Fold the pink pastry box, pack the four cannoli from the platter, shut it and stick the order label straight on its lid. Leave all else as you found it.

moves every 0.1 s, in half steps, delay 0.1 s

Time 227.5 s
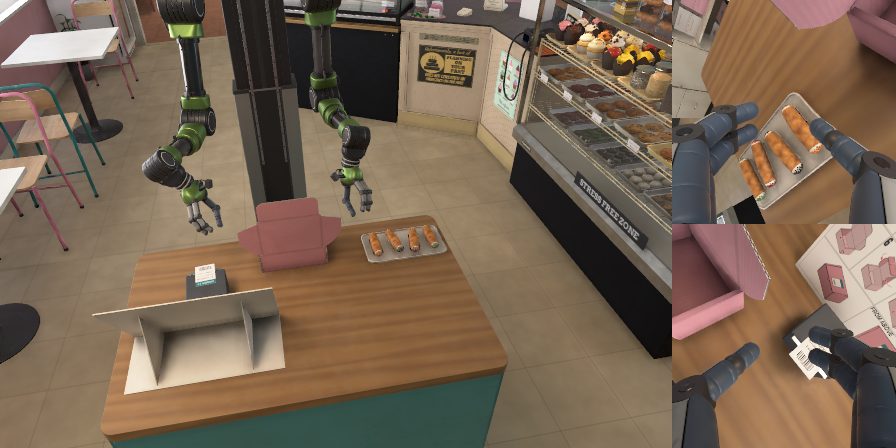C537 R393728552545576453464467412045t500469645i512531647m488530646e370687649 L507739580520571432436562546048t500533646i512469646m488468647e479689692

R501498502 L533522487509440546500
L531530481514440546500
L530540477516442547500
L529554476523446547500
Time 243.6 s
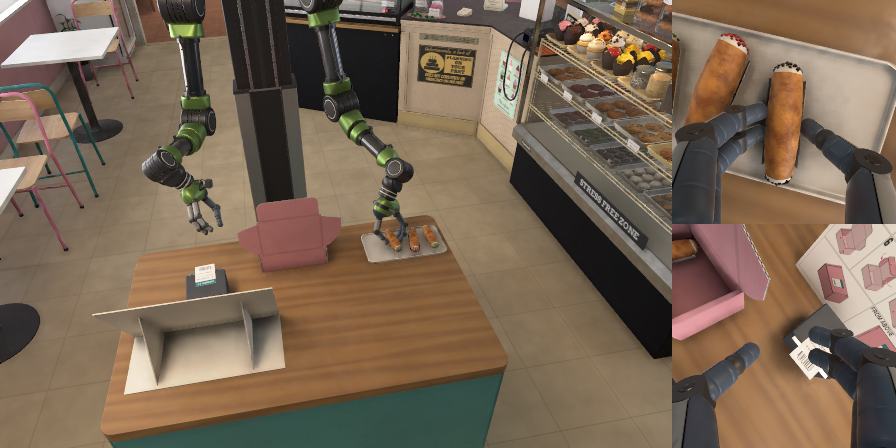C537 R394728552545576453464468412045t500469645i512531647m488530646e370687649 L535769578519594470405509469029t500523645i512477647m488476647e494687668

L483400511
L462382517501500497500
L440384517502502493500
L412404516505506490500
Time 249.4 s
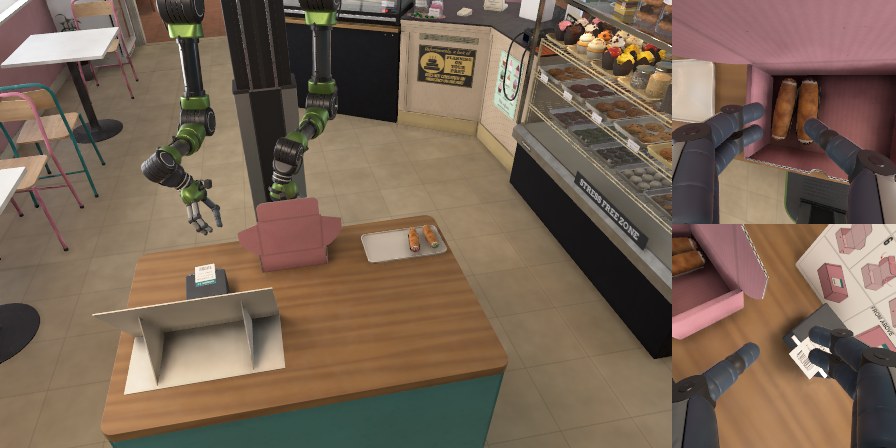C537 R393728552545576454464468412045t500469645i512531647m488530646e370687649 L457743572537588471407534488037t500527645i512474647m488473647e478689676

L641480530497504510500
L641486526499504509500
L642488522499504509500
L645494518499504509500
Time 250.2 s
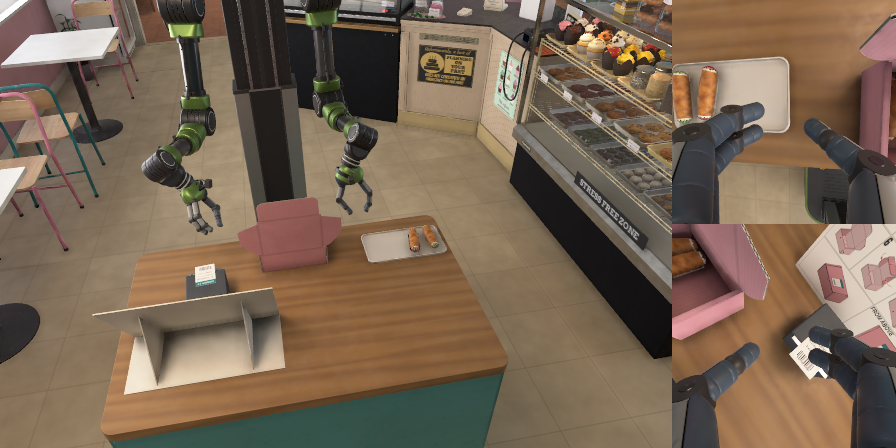C537 R394728552545576453464468412045t500469645i512531647m488530646e370687649 L506738581521592467402520494037t500527645i512474647m488473647e484689681

L642522500500506511500
L640534494500506511500
L633548488500506511500
L614572485499504509500
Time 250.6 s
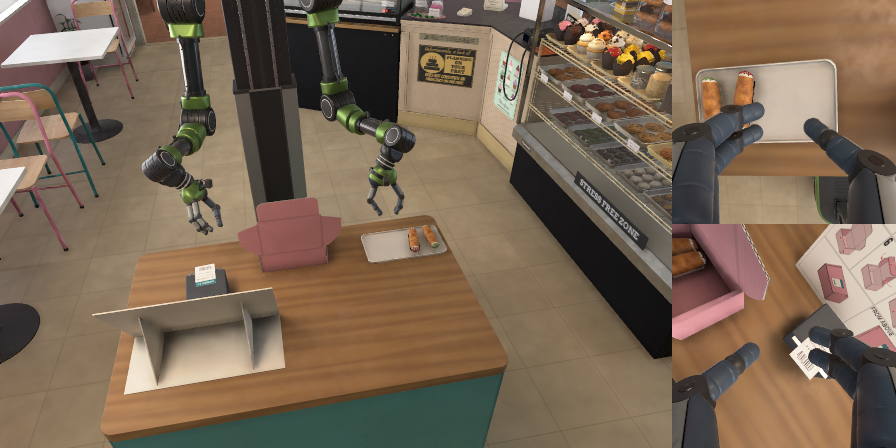C537 R394728552545576453464468412045t500469645i512531647m488530646e370687649 L530741581513593466401513497037t500527645i512474647m488473647e493687670

L591586486
L556566491
L525534497
hold
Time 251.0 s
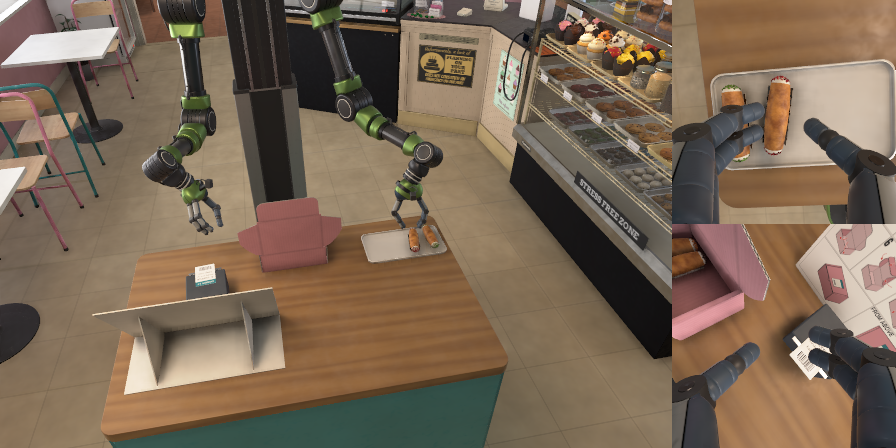C537 R394728552545576453464468412045t500469645i512531647m488530646e370687649 L550753578507594466400508500037t500527645i512474647m488473647e507682659

L497500503
hold
L499502503t500504500i500496500m500496500
L501516502t500506500i500494500m500495500
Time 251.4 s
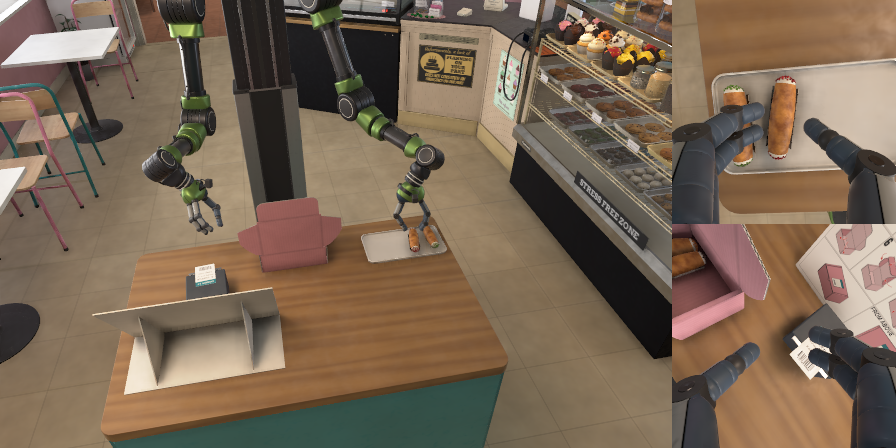C537 R394728552545576453464468412045t500469645i512531647m488530646e370687649 L551756578508594466400508500037t500527645i512474647m488473647e507681659

L503534501500504500500
L503546501
L501550502500504500500
L501550502500504500500
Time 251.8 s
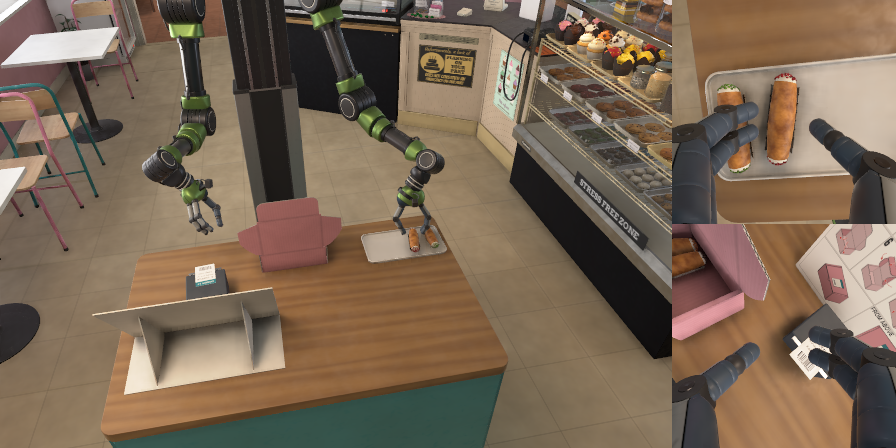C537 R394728552545576453464468412045t500469645i512531647m488530646e370687649 L552761578507594466400508501047t500533645i512468647m488469647e509680657

L499546503
L499530503
hold
L499502503
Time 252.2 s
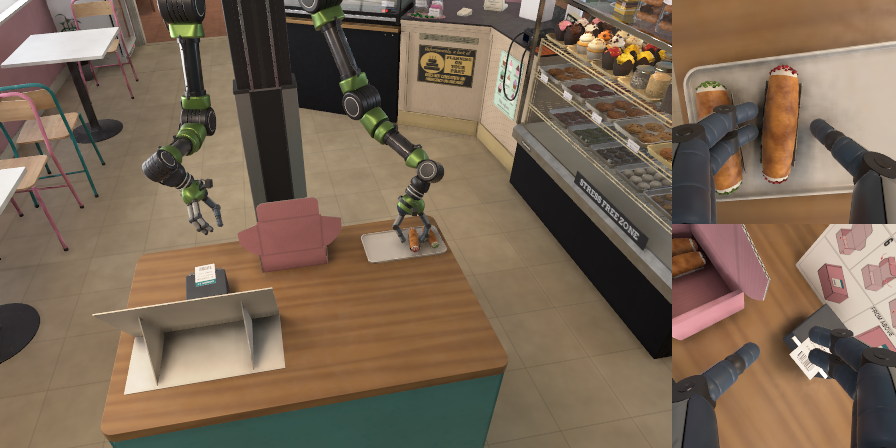C537 R394728552545576453464468412045t500469645i512531647m488530646e370687649 L552769578507594466400508503048t500533645i512468647m488468647e512678654

L499500503
Lm500499500
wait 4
L496498501
hold
Lm500499500
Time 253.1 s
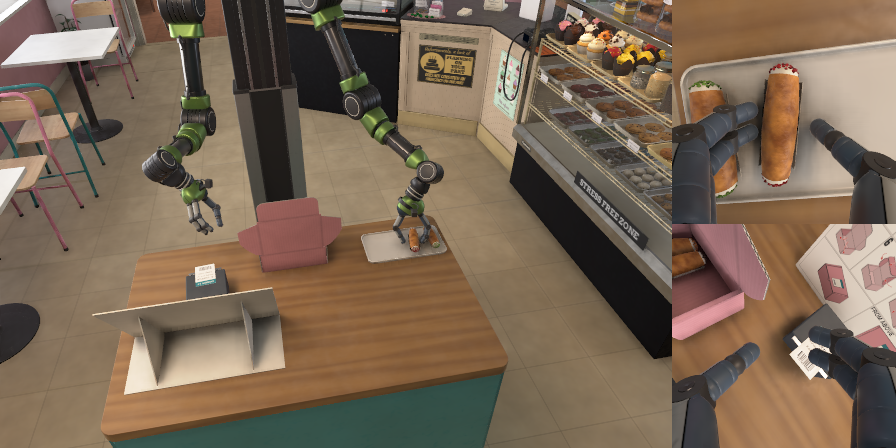C537 R394728552545576453464468412045t500469645i512531647m488530646e370687649 L552770578507594466400508503048t500533645i512468647m488468647e513678653

hold
hold
Lt500495500i500506500m500505500
hold
Lt500495500m500505500
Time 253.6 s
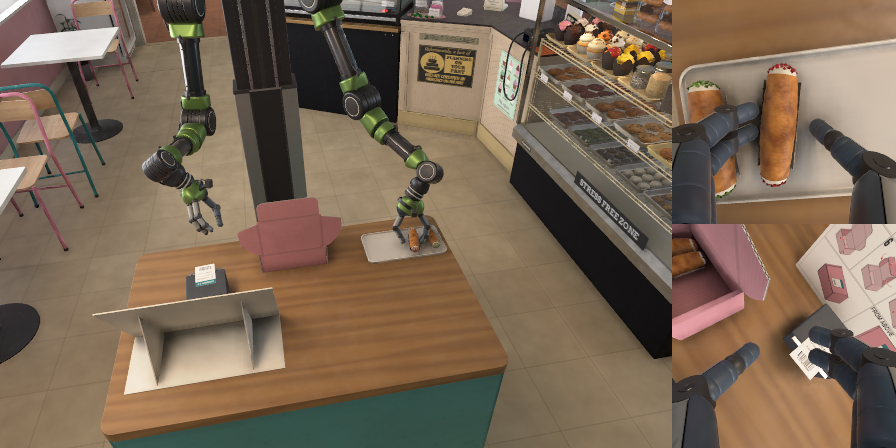C537 R394728552545576453464468412045t500469645i512531647m488530646e370687649 L552770578507594466400508503044t500531645i512470647m488470647e512678653

Lt500495500i500506500m500505500
Lt500495500i500506500m500505500
Lt500495500i500506500m500505500
Lt500495500i500506500m500505500
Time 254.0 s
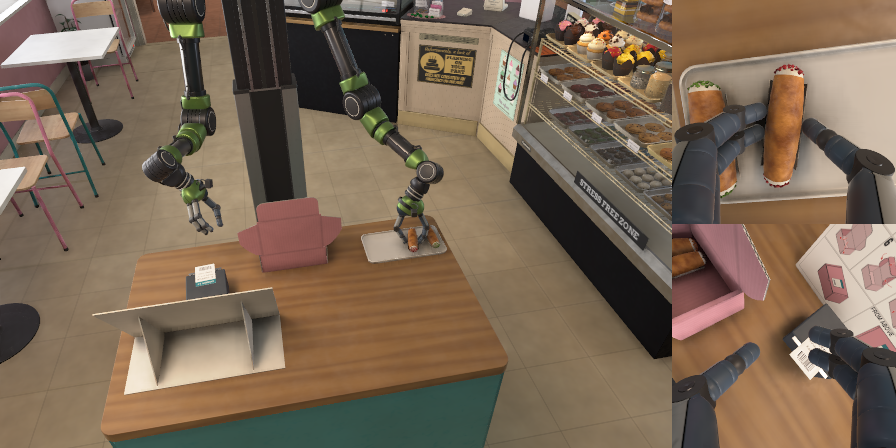C537 R394728552545576453464468412045t500469645i512531647m488530646e370687649 L552770578507594466400508503032t500525645i512476647m488475647e512678653

Lt500499500i500502499m500501500
Lt500496498i500504498m500503499
Lt500494498i500506498m500504499
hold
Lt500494499m500505499
L501492502
L501480502
L495454504t500494498
